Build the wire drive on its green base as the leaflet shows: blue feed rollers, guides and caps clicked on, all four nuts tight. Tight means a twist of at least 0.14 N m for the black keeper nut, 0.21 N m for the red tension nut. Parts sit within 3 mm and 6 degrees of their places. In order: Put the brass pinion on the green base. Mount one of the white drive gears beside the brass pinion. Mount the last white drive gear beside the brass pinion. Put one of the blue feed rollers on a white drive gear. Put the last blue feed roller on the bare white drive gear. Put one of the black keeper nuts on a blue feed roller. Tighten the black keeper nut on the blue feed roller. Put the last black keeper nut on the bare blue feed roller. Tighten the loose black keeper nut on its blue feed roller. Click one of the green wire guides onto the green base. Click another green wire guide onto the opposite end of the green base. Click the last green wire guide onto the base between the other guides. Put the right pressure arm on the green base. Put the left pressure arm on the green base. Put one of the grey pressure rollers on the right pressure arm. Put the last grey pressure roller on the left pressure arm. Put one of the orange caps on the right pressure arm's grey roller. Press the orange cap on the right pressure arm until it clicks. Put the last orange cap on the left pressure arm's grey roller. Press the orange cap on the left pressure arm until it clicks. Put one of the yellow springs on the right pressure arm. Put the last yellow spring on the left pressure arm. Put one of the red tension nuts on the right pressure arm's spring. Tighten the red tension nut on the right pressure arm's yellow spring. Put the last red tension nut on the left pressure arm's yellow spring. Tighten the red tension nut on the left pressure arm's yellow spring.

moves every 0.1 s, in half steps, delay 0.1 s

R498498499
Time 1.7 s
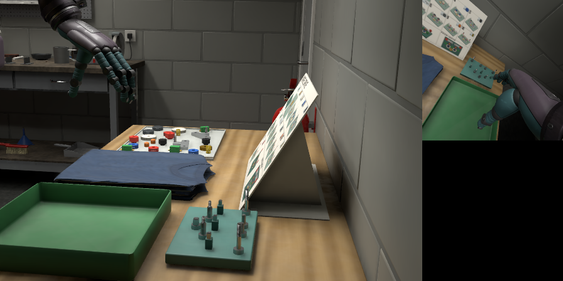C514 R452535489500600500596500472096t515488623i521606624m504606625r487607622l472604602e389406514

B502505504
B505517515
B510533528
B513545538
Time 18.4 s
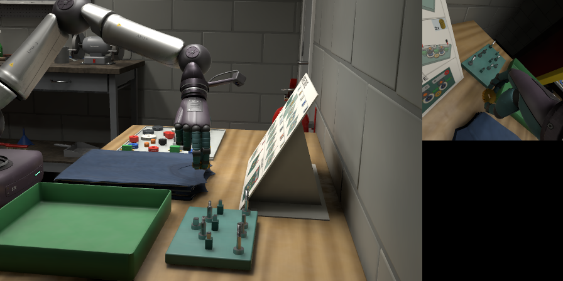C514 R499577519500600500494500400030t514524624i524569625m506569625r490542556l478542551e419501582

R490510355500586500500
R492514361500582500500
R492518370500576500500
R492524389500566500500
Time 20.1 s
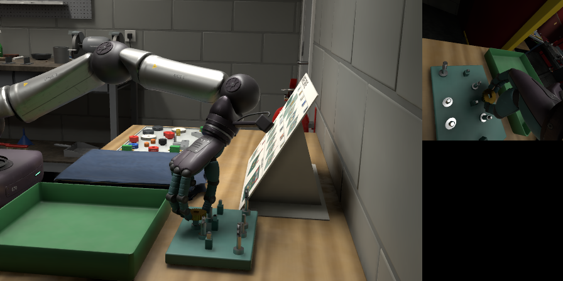C514 R497587477500600500420500440030t515524624i523570625m506569625r490543556l478542551e447526550

R499504502
R498506499
R498508499
R498506499
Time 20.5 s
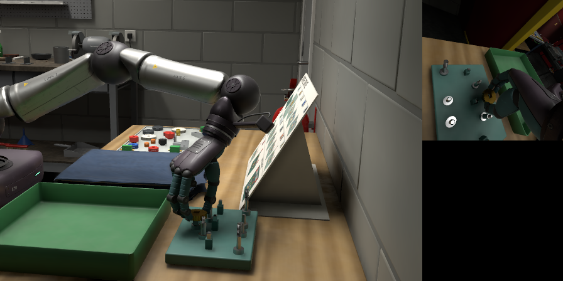C514 R497588478500600500420500440030t515524624i523570625m506569625r490543556l478542551e447527550

hold
hold
R498500499
Rt500514497
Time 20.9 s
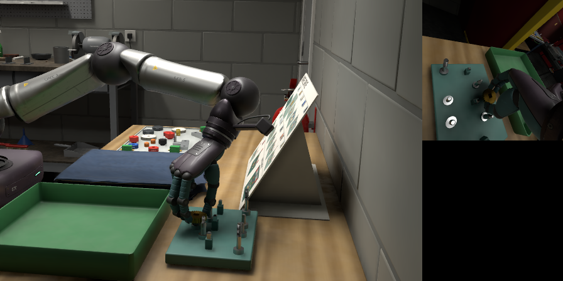C514 R497589478500600500420500440030t515524624i523570625m506569625r490543556l478542551e447527550

hold
R498502499
R498508499
R498512499
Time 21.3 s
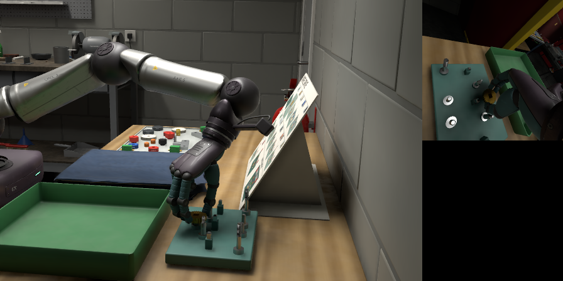C514 R497589478500600500420500440030t514524624i523570625m506569625r490543556l478542551e447527550

R498512499
R498508499
hold
hold
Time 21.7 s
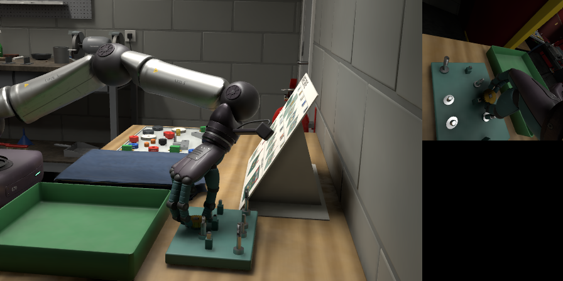C514 R497591477500600500420500440030t514524624i523569625m506569625r490543556l478542551e448528550

hold
Rt501511498i499494499m501495498
R498496499t500504500i500498500m500498500e502506501
R498490499t500499500i500501500m500501500e502504501
R498482499t500497500i500503500m499503500
R497462501t500495500i500505500m500505500
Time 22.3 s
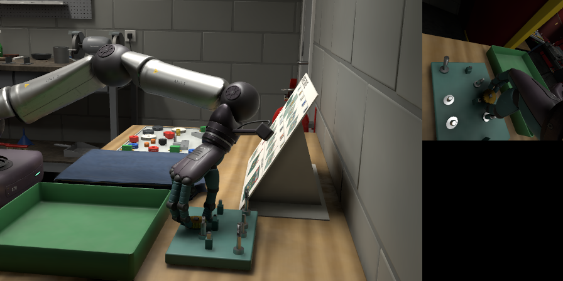C514 R497591477500600500420500440032t514523625i523570625m506570626r490543556l478542551e448528550

R498448505t501486500i500514500m500515500r500498503l500498504
R491440531500494500500t501489500i500511500m500512500r500497504l500499503
R484446565500486500500m500508500r500499505l501498506
R476454608500476500500r500499503l500500503
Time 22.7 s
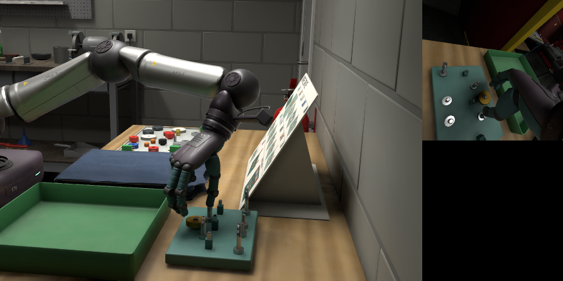C514 R497584479500600499421500439055t515512625i523582625m506582626r490541559l478540554e447525551

R467466638500470500500l500500503
R464478655500466500500r500500502l500500502
R462486660500466500500r500500502
R463492663502464501500e407452612
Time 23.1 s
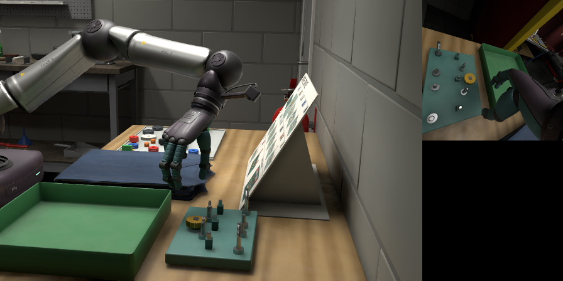C514 R493577499501600500431500427059t515510624i523584625m506584625r490540562l478540557e436513570

R463494663502464501500r500500502l500500501e403458599
R463498663501464503500r500500502
R461498662499466502500
R461500662500466500500r500500502l501499501
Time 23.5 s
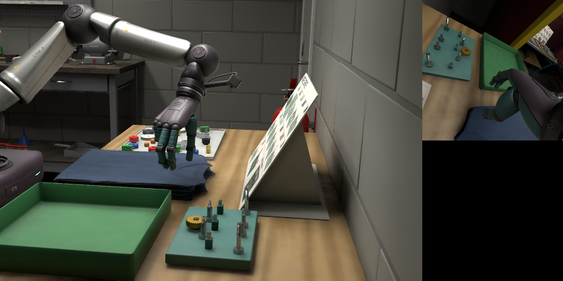C514 R486576527501600500448500415059t515510624i523584625m506584625r490540565l478540559e419505588

R463502663500464500500
R463502661502464501500
R463504661502464501500
R462504660502466501500
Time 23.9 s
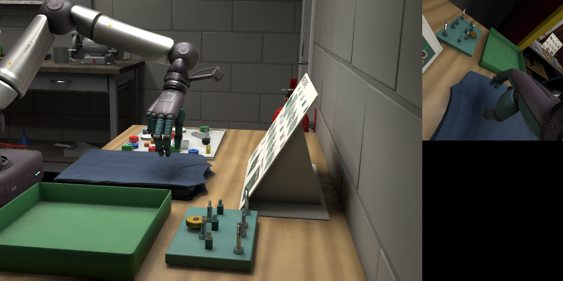C514 R480577555501600500467500406059t515510624i523584625m506584625r490540566l479539560e403500598

R461506662500464500500
R463508663500464500500
R463508663500464500500
R463510663502464501500
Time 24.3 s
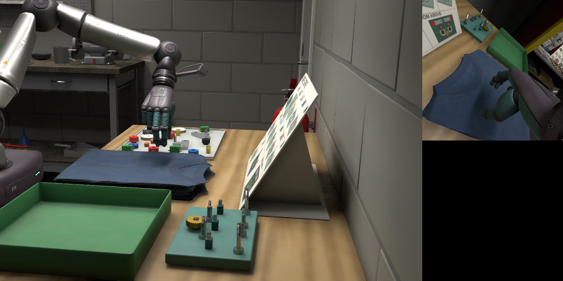C514 R474578582501600500487500401059t515510624i523584625m506584625r490540566l479539560e390499603

R461510662502464501500
R461512662502464501500
R463512663500466500500
R463514661500466500500
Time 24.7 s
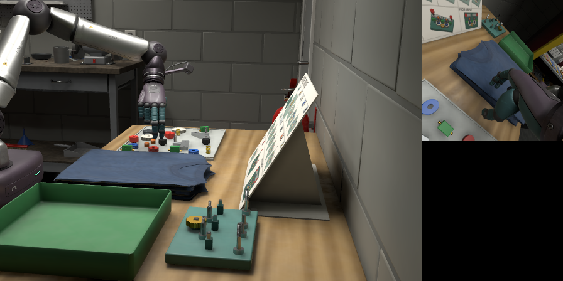C514 R468580610500600500509500400059t515510624i523584625m506584625r490540566l479539560e383502609

R463516661500464500500
R463518661502464501500
R462520658502464501500
R465522647502468501500
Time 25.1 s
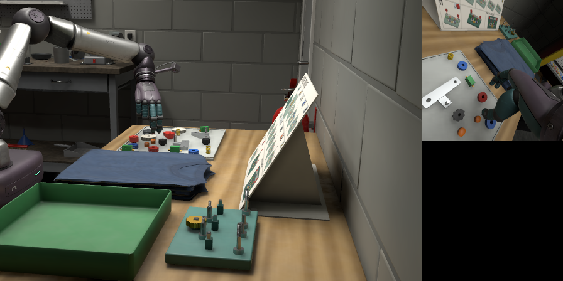C514 R461582638500600499529499404059t515510624i523584625m506584625r490540566l479539560e380509615

R469522633502470501500
R473524610502476501500
R478522589503480499500
R485522559503486499500
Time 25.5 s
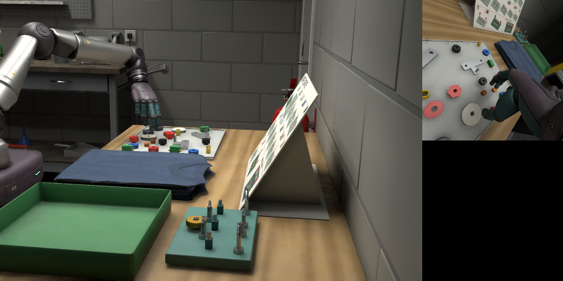C514 R456586662500600499545500411059t515510624i523584625m506584625r490540566l479539560e381519622

R491520535
R495518517500496500500
R498512505500498500500
hold
